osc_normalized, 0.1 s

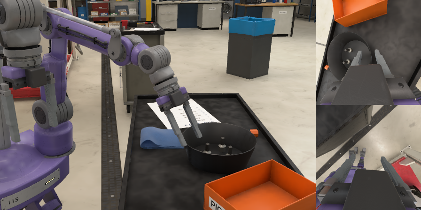R 379 -177 1163, 0 0 -100, 0 -100 0, 80. L 551 179 1044, 49 2 -87, -44 -86 -27, 40. Camera 956 -531 1448, -55 76 -35, 81 59 -1

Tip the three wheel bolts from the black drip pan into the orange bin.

[0.000, 0.000, 0.000, 0.000, 0.000, 0.000, -1.00, 0.004, 0.019, -0.093, 0.013, 0.003, 0.000, 0.00]
